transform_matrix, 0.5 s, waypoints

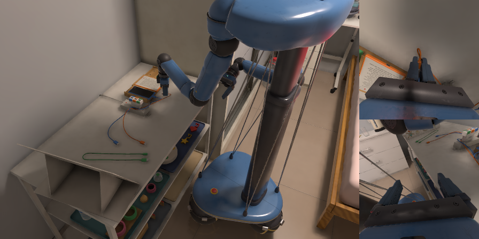R 234 -17 112, 6 91 -41, 100 -6 0, 92. L 513 98 46, 2 -1 -100, -62 79 -3, 11. Base. Camera -438 1085 1054, 48 -57 -67, -77 -64 -1
right matrix: 0.026 0.998 0.057 0.234 0.408 -0.063 0.911 -0.017 0.912 0.000 -0.409 0.112; gripper: 0.092
left matrix: -0.787 -0.617 0.024 0.513 -0.617 0.787 -0.015 0.098 -0.010 -0.027 -1.000 0.046; gripper: 0.011
base: 0.000 0.000 0.000

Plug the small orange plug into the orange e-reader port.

right matrix: 0.026 0.998 0.057 0.234 0.408 -0.062 0.911 -0.017 0.913 0.000 -0.409 0.112
left matrix: -0.976 -0.216 -0.001 0.554 -0.216 0.976 -0.001 0.046 0.001 0.000 -1.000 0.034; gripper: 0.000
